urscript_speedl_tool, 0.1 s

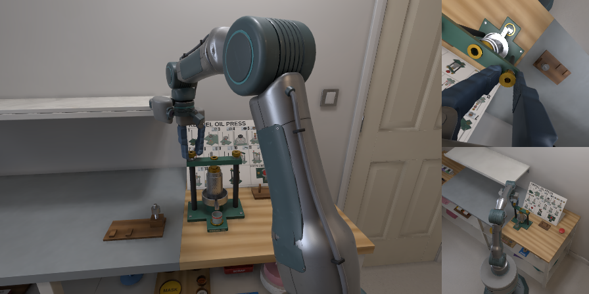R -112 283 699, 1 100 1, -90 1 -44, 28. Base. Camera 515, 0 35 94, 100 1 0

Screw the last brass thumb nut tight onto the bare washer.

speedl(in_tool([-0.019, 0.004, 0.001, 0.05, -0.01, 1.30]), a=5)
rq_move(204)
set_base([0.000, 0.000, 0.00])
